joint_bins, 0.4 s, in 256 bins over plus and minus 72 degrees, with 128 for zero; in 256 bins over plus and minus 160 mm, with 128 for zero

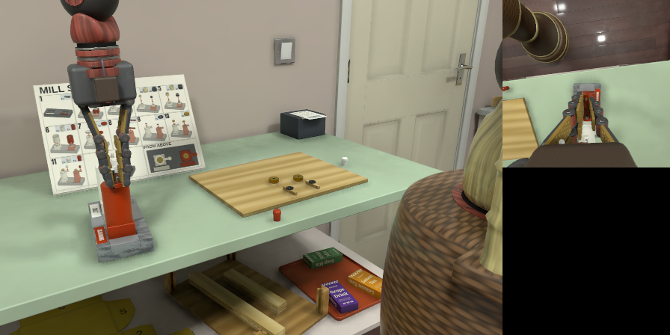R joints -42 12 45 69 -1 54 -127, 494 410 1014, 0 -2 -100, 18 98 -2, 11. Torso joints 269. Camera -176 615 1253, 77 -55 -33, -59 -81 -2

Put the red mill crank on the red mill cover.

128 127 131 126 128 128 128 16 128
